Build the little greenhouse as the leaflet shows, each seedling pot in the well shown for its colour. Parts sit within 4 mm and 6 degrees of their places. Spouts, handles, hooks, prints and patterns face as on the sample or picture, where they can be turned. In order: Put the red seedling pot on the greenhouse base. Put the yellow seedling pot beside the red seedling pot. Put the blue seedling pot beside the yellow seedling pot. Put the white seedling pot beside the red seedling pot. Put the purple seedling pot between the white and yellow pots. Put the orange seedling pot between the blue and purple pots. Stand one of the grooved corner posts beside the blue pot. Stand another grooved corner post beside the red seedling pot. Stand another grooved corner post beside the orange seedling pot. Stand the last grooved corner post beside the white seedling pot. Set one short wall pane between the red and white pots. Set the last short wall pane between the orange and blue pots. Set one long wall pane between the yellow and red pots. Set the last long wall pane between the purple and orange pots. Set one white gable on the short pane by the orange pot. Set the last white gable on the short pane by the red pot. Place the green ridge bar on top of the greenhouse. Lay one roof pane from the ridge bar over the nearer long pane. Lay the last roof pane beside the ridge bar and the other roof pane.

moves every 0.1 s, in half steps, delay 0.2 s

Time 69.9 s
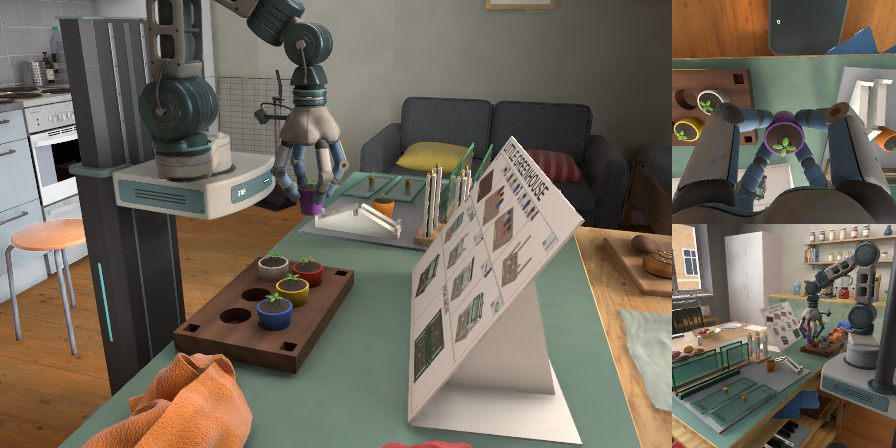C521 R489575489500600501589499546045t500468657i533500657m500532657r469500657e429473505

R458494395
R457500396
R457508399
R461518407497498500500
R466528418
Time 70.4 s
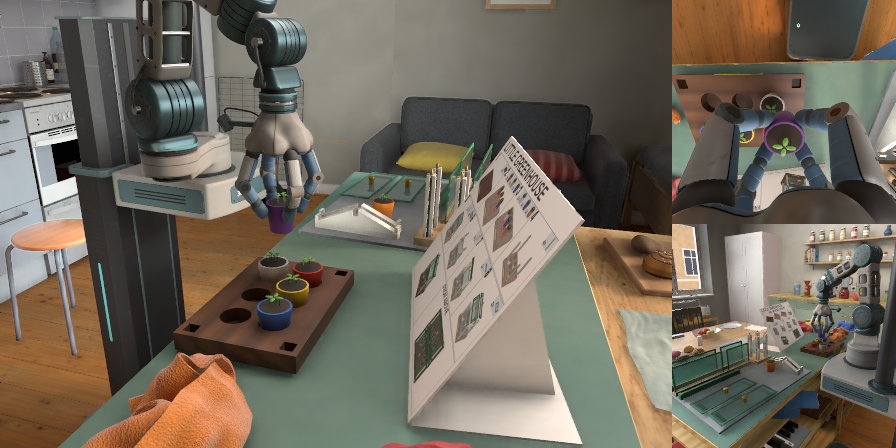C521 R477574459500600501589500546045t500468657i533500657m500532657r469500657e428474499

R474542434
R481554451
R489552472
R495540489
R500522497
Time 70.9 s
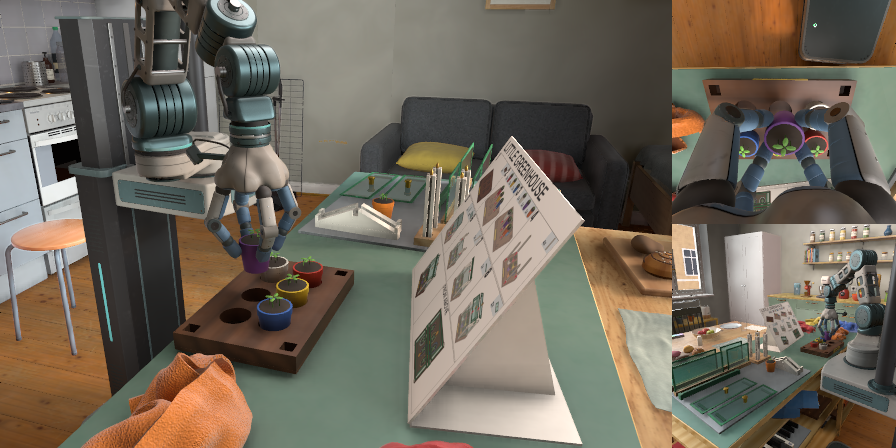C521 R470584441500600501588500547045t500468657i533500657m500532657r469500657e432477488

hold
hold
hold
R502512501
R503526502
R502538501e509516482
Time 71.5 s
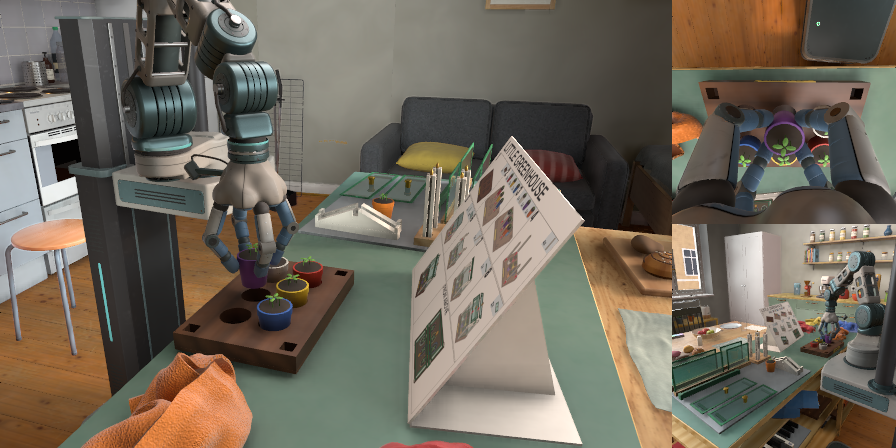C521 R469588440500600500588500547045t500468657i533500657m500532657r469500657e434479485

R503542500
R500536500
R500526500
R500512500
hold
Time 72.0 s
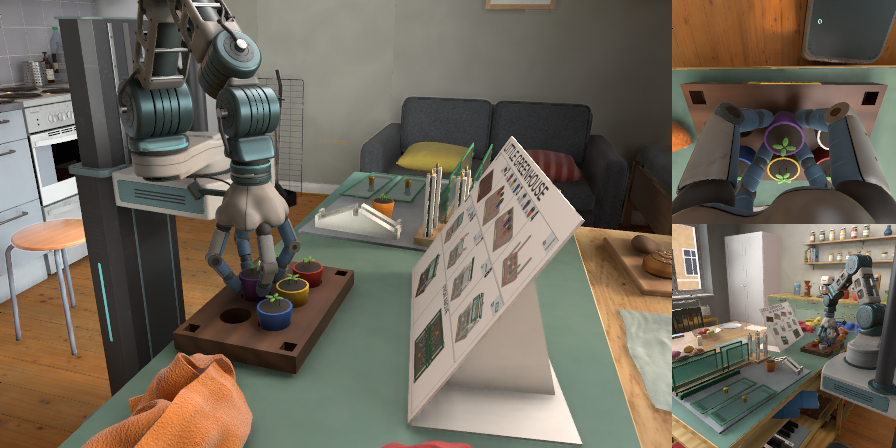C521 R470597440500600500588500547045t500468657i533500657m500532657r469500657e437482481

hold
Rt500505498i491500497m500491497r509500497
Rt500502499i497500499m500497499r503500499
Rt500499500i501500500m500501500r499500500
Rt500497500i503500500m500503500r497500500
Rt500495500i505500500m500505500r495500500
Rt500489500i511500500m500511500r488500500
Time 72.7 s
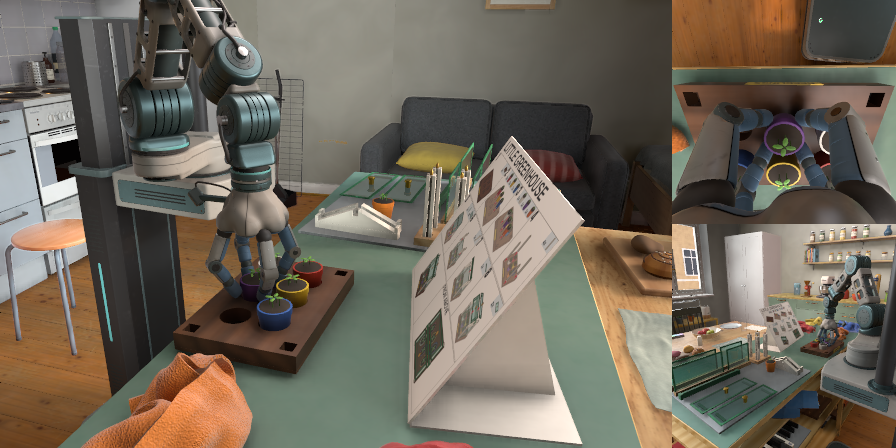C521 R470599440500600500588500547048t500467657i534500657m500533657r467500658e437483480

Rt500492500i508500500m500509500r490500500
Rm500506500r494500500
hold
hold
Rt500500501
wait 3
R500486500
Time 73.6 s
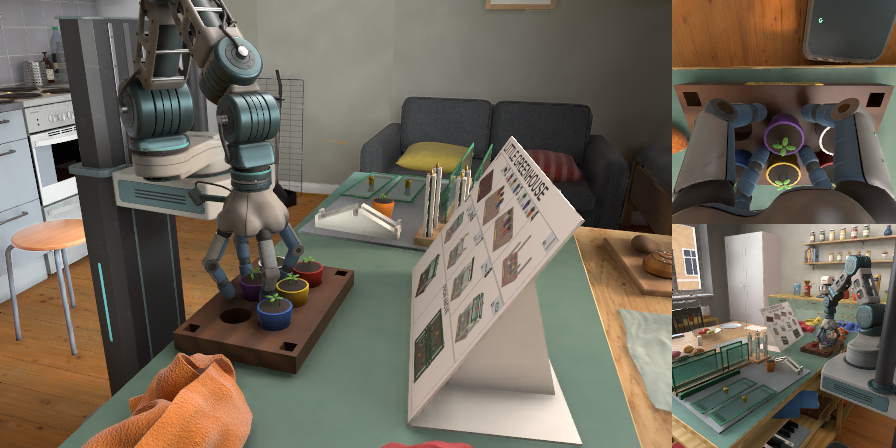C521 R470599440500600500588500547068t500457658i543500657m500543657r457500658e437483480

R500468500t500502500m500499500r501500500
R502450504t500505499i495500500m500494499r506500499
R505440511t500501500i500500501m500499500r501500500
R513440527i499500501
R521446543i501500500m500501500
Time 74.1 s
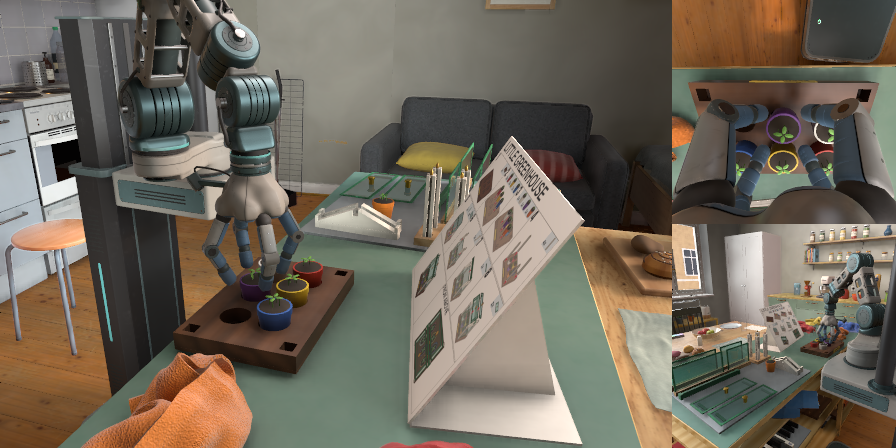C521 R470591441500600500588500547062t500460657i542500657m500541657r459500657e435480483

R532456561r499500500
R540468577503502500500
R546480589503504500500
R549490596502504501500
R551496600502504501500
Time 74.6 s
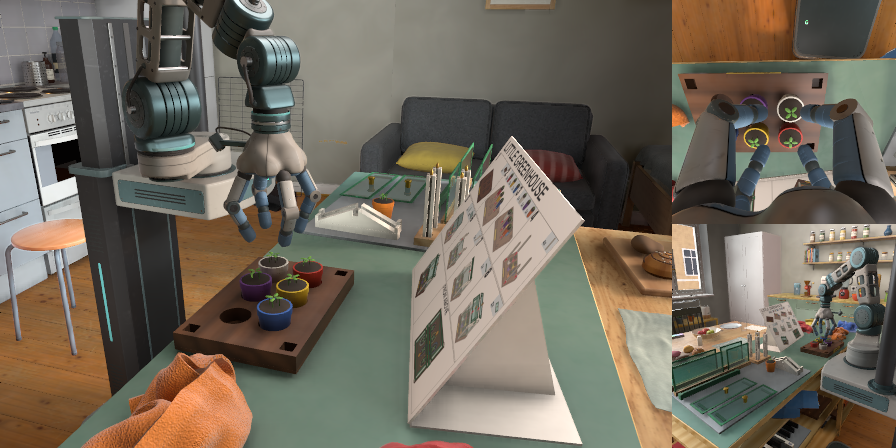C521 R477579455500600500589500546064t500458658i542500657m500541657r458500657e431475494

R553498601502506501500
R553500601502506501500
R554502599502506501500
R555502600500506503500
R557500599500506503500
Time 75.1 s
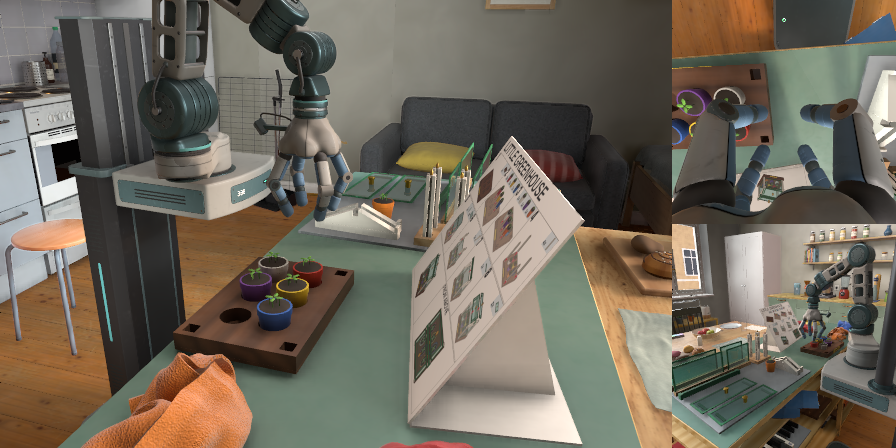C521 R491579482499600500591501541064t500458658i542500657m500541657r458500657e435473502

R557500599499506504500
R555500597498506503500
R558500597496506502500
R558500597497506500500e559508524
R559502595497508500500
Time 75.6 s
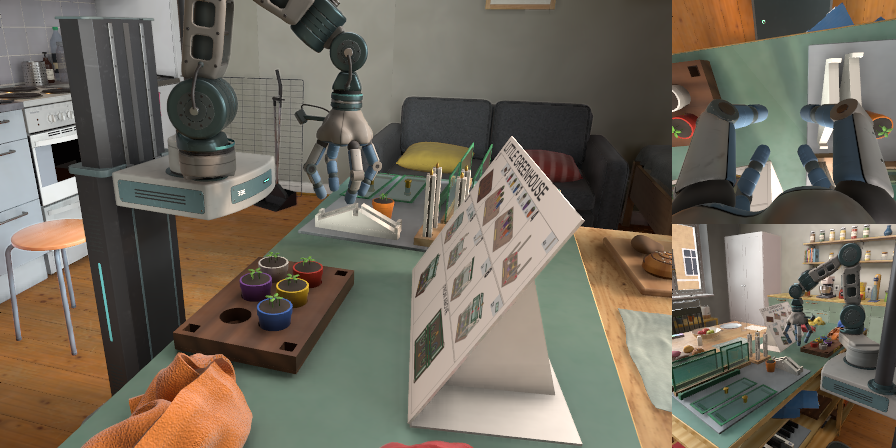C521 R505579507496600498593505536064t500458658i542500657m500541657r458500657e446473508

R557502594497506500500
R561506597496506499500
R559512595496504499500
R551520582498504499500
R543528566498502499500
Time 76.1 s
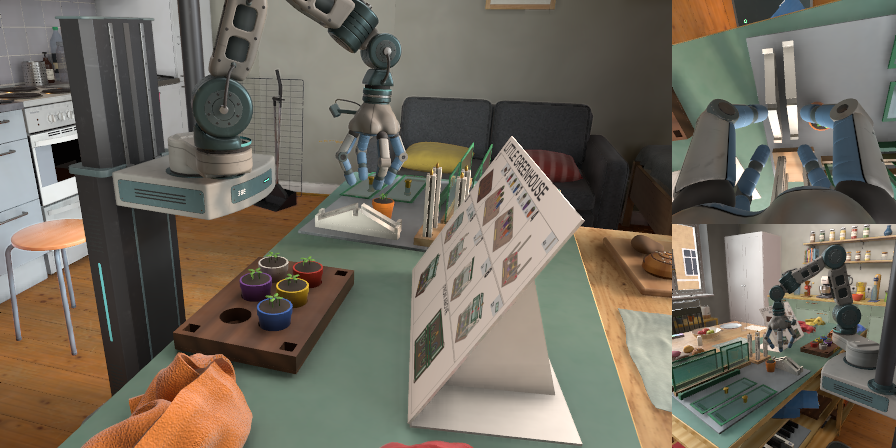C521 R521580533495600494595507530064t500458658i542500657m500541657r458500657e464476517

R526532542
R512530521
R502518507501502498500
hold
R500500500
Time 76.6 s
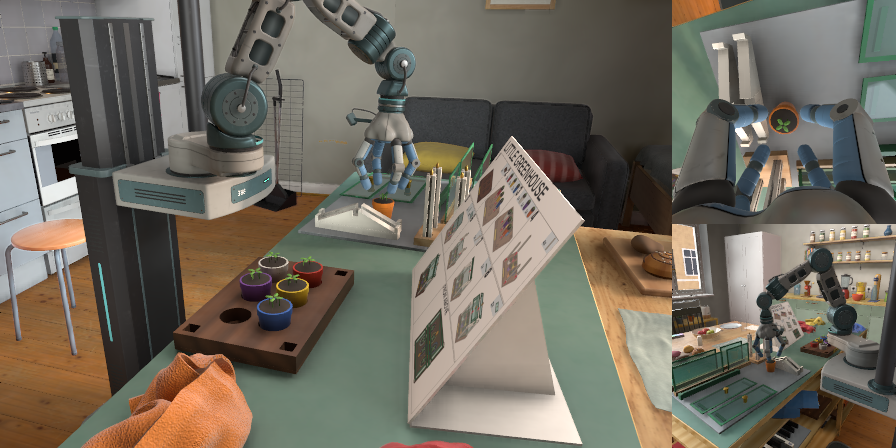C521 R529587545495600492596507528064t500458658i542500657m500541657r458500657e477480528

hold
hold
R500512497
R500526497
R498540496
R498546496
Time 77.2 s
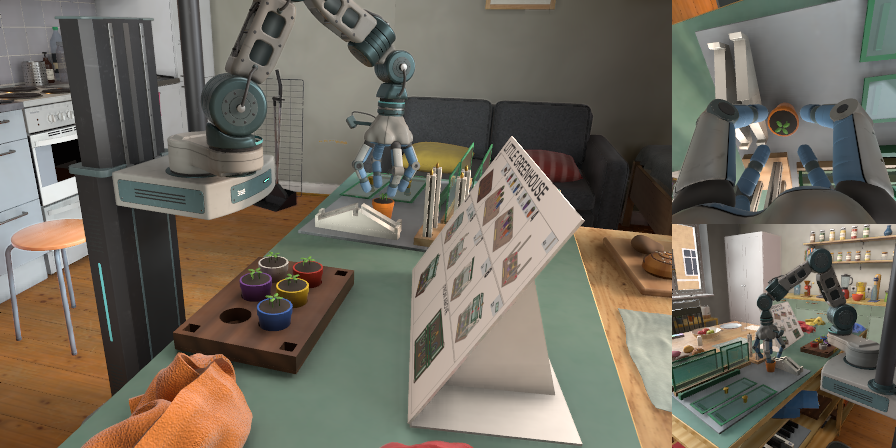C521 R529589545495600493596507528064t500458658i542500657m500541657r458500657e478480528

R498540496
R498528496
R498514499
hold
R500500500
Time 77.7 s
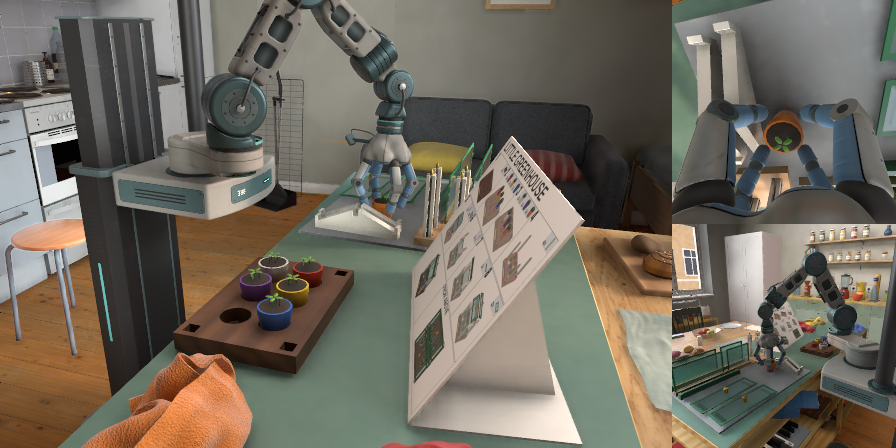C521 R528598544495600493596507528064t500458658i542500657m500541657r458500657e483483530

Rt500506500i496500500m500496500r505500500
hold
Rt500506499i496500500m500496500r505500500
Rt500506499i496500500m500496500r505500500
Rt500505500i496500500m500496500r505500500
Rt500504500i496500500m500496500r505500500
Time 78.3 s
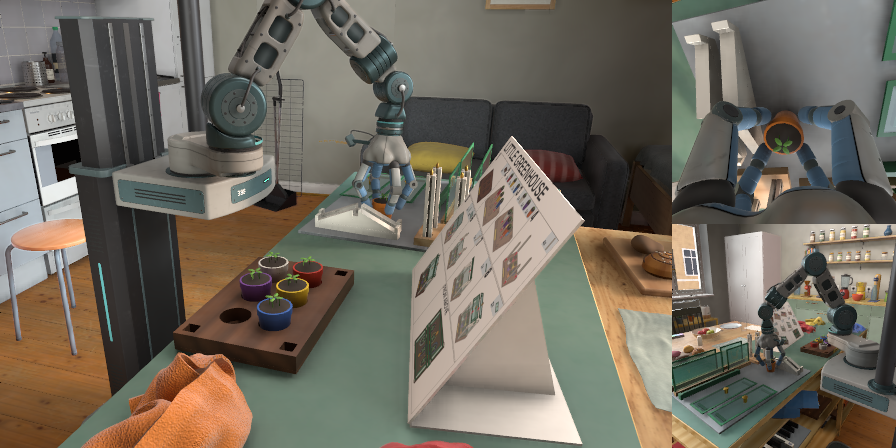C521 R528598544495600493596507528054t500464657i538500657m500538657r463500657e483483530

Rt500499500i496500500m500496500r505500500
Rt500498500i496500500m500501500r502500500
Ri496500500r499500500
Rt500504499i497500499m500496499r505500498
Rt500507498i492500497m500490497r510500496
Rt500509497i488500496m500486496r514500495
Ri488500496
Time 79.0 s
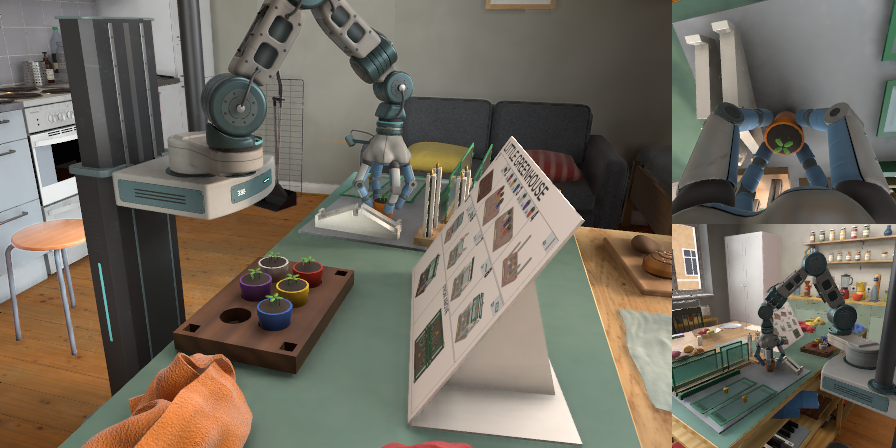C521 R528598544495600493596507528048t500468657i533500657m500535657r467500658e483483530

Ri489500496
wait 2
R502484501
R502466501
R498444496500498500500
R491430488
R485426477500498500500
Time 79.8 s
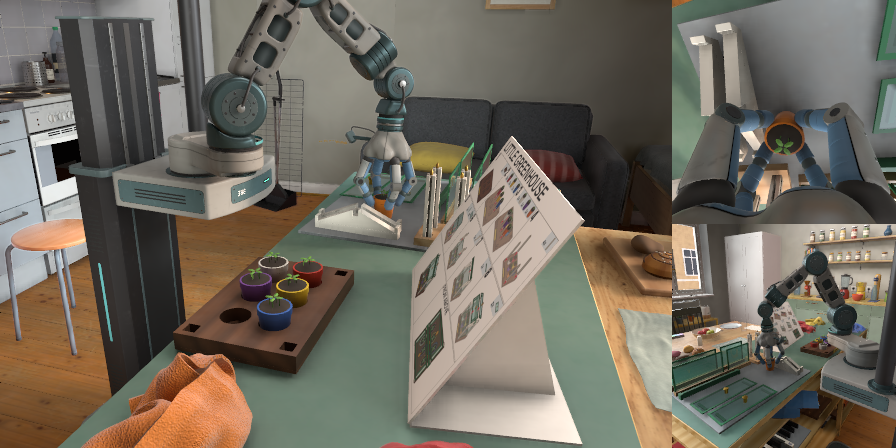C521 R528596544495600493596506528045t500469657i532500657m500533657r468500657e481482529

R477430463
R469438447500498500500
R461446434500496500500
R452456420500496500500
R448462412502496501500
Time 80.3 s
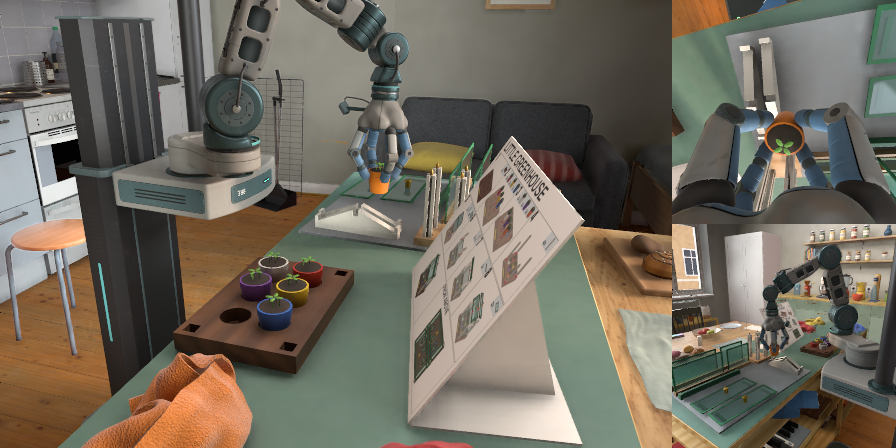C521 R524577537496600493595506529045t500469657i532500657m500533657r468500657e467476521

R445468405502496501500
R443476401500496500500
R443482401500496500500
R443486401500496500500
R445490400499496502500
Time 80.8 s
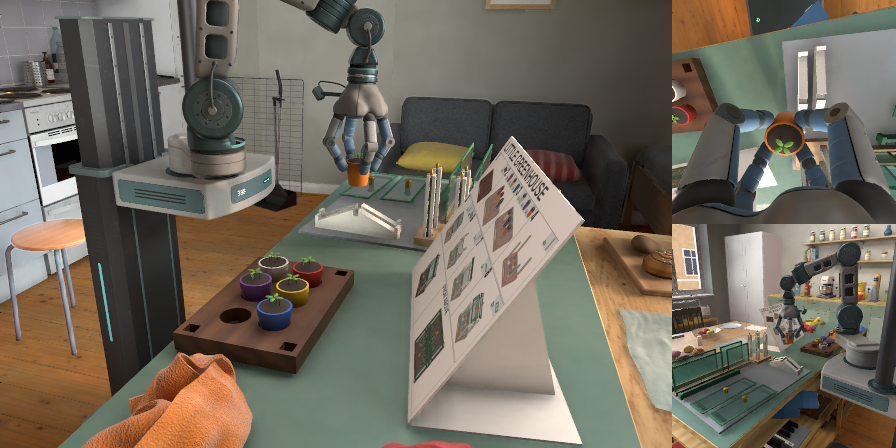C521 R510568514497600494594505533045t500469657i532500657m500533657r468500657e447473511

R445494400499494502500
R447496399499494502500
R449500398
R449504398497496500500e476502482
R449508398497494500500
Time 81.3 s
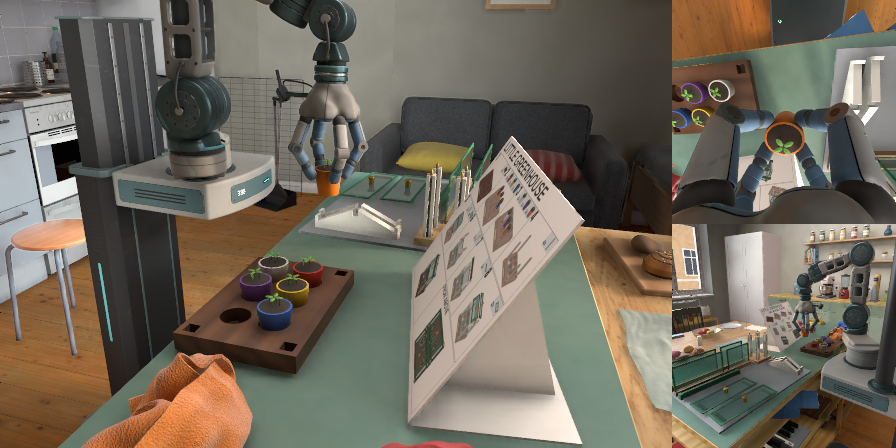C521 R496565487497600495592505538045t500469657i532500657m500533657r468500657e433473507

R449508398498494499500
R451510397498496499500
R450514399497496500500
R450516399497496500500
R452520400497496500500
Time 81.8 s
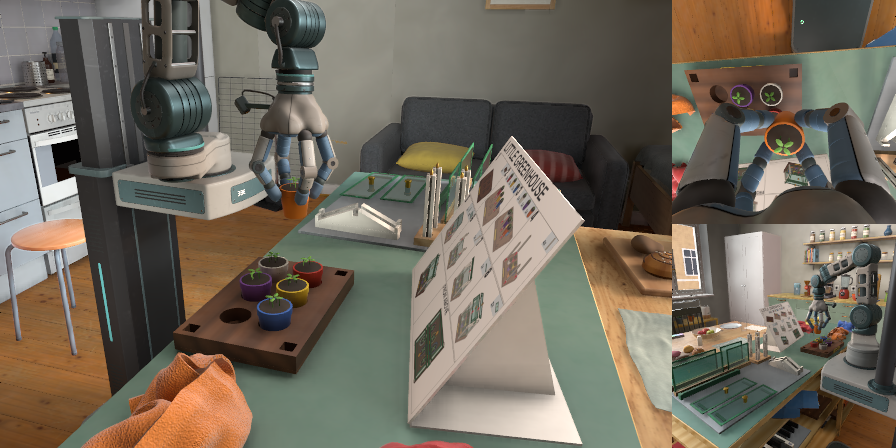C521 R484567463497600494591505542045t500469657i532500657m500533657r468500657e429473501

R453528401497496500500
R458536409
R462542420497498500500
R472550437
R479556455497498500500
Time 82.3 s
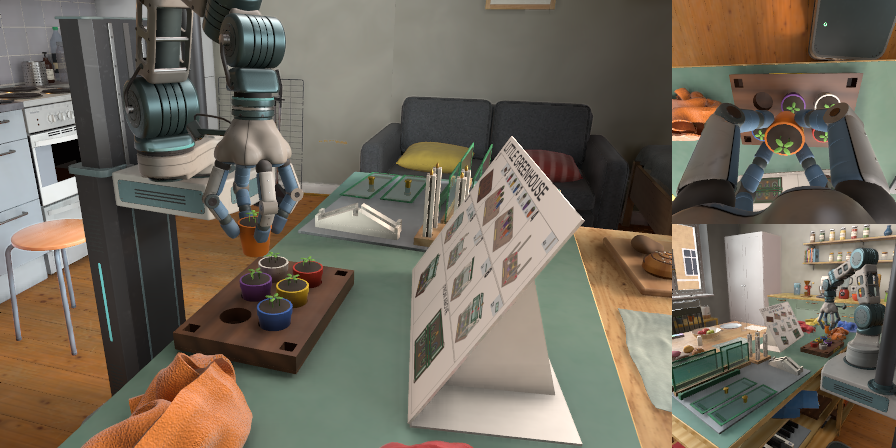C521 R470574435497600494589505545045t500469657i532500657m500533657r468500657e431476489

R489552475
R495540489
R500522497
hold
hold
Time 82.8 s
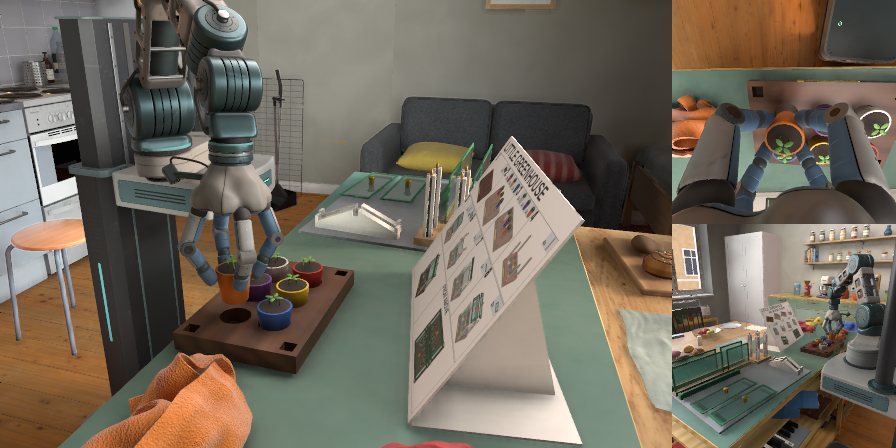C521 R464587424497600493588506546045t500469657i532500657m500533657r468500657e434481479

hold
hold
R500512500
R500526500
R500540500
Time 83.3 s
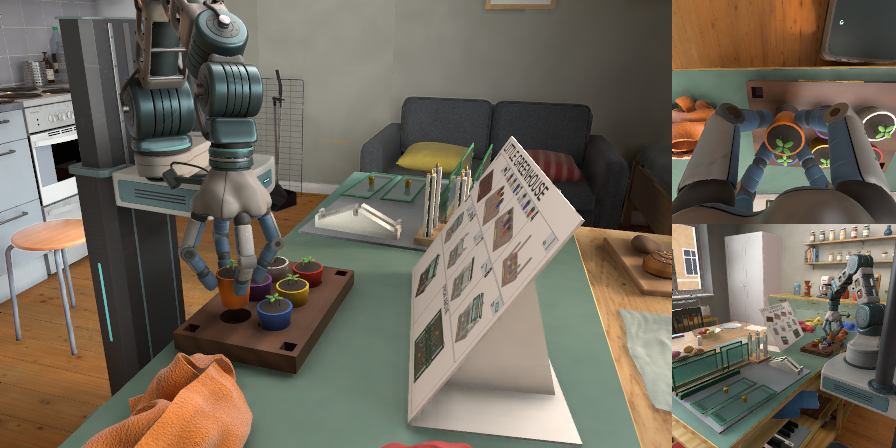C521 R464588424497600492589506546045t500469657i532500657m500533657r468500657e435482479

R500544500
R499536502
R500524500e500512490
R500512500m501488495
hold
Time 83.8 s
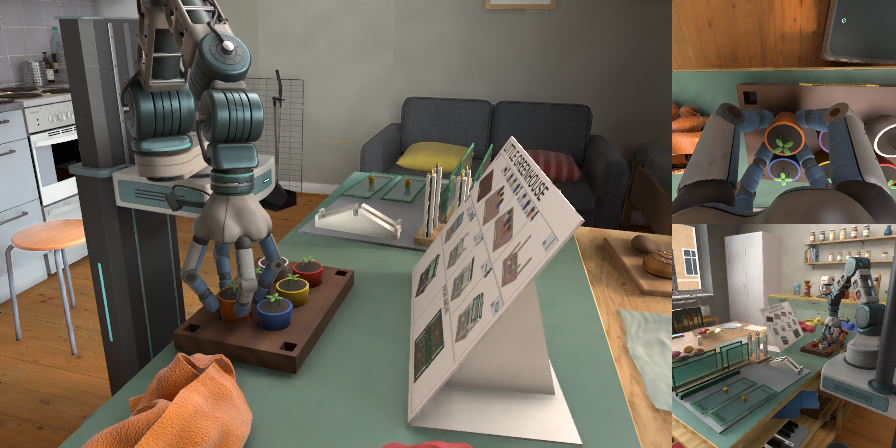C521 R464597424497600492589506546045t500469657i532500657m500533657r468500657e437485475

hold
Rt500505498i492500497m501491497r509500497
Rt500502499i497500499m500497499r503500499
R500498500t500499500i501500500m500501500r499500500
Rt500497500i503500500m500503500r497500500
Rt500495500i505500500m500505500r495500500
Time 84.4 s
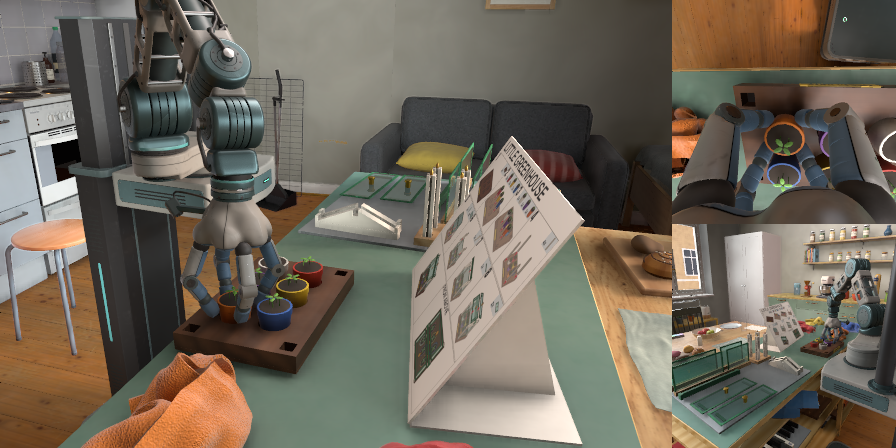C521 R464598424497600492589506546047t500468657i533500657m500534657r467500657e437486474

Rt500490500i509500500m500509500r490500500
Ri507500500m500506500r492500500
Rr495500500
hold
hold
hold
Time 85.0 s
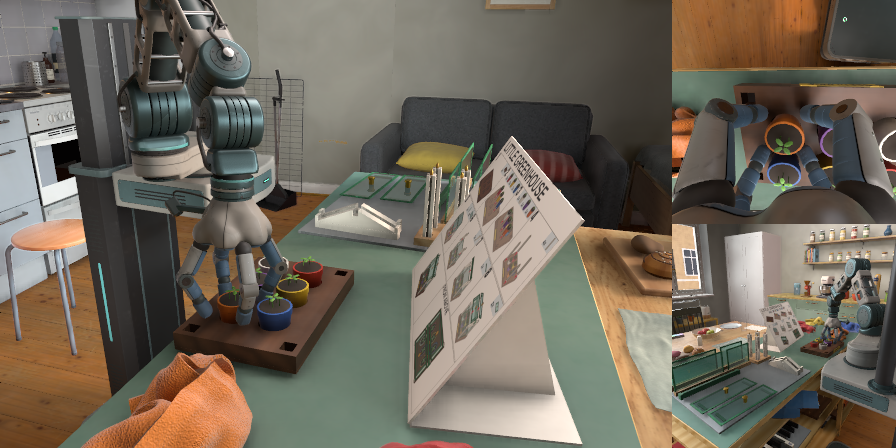C521 R464598424497600492589506546066t500457657i542500657m500542657r458500657e437486474

R502484501
R502468504t500505500i495500500m500495500r506500500
R504448508t500511500i489500500m500489500r512500500
R509438514i489500500r512500500
R524436528t500511500i489500500m500489500r512500500
R539440541500500500500t500500501i498500500m500499500r502500499
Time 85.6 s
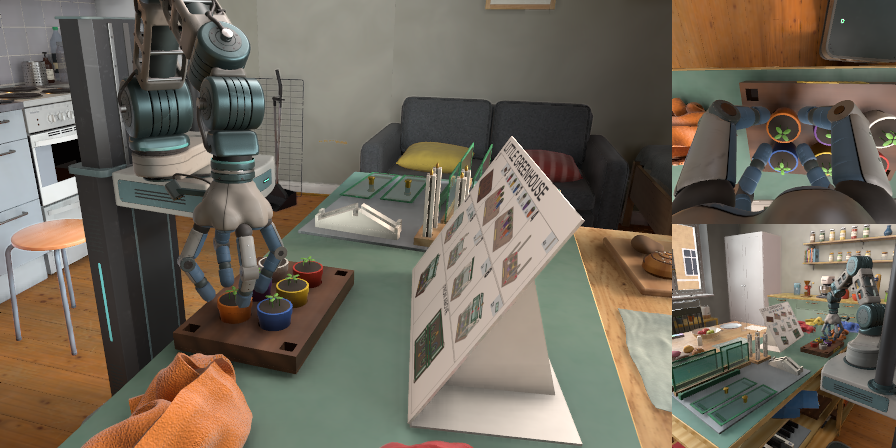C521 R465590425497600492589506546053t500464657i536500657m500536657r465500657e435483478

R554446555500504497500t500503499i494500498m500494498r507500498
R563454566501508496500t500504500i496500500m500496500r503500500
R570464574505512494500t500504501m500497501
R576470576506516492500t500503501m500498501
R578476577506518495500t500501500i498500500m500499500r502500500
